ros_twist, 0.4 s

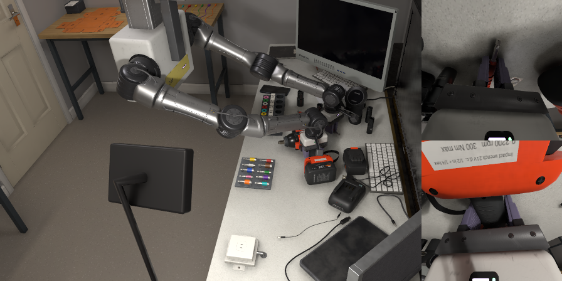R 640 1 31, 0 0 -100, -84 -54 0, 46. L 681 207 14, 0 0 -100, -52 -86 0, 14. Base. Camera 816 -1203 1091, -36 70 -62, 92 37 -12

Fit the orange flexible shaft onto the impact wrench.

right_twist: {linear: {x: 0.000, y: 0.000, z: 0.000}, angular: {x: 0.00, y: 0.00, z: 0.00}}
right_gripper: {position: 0.032}
left_twist: {linear: {x: 0.000, y: 0.000, z: 0.062}, angular: {x: 0.00, y: 0.00, z: 0.00}}
left_gripper: {position: 0.000}
cmd_vel: {linear: {x: 0.000, y: 0.000}, angular: {z: 0.000}}
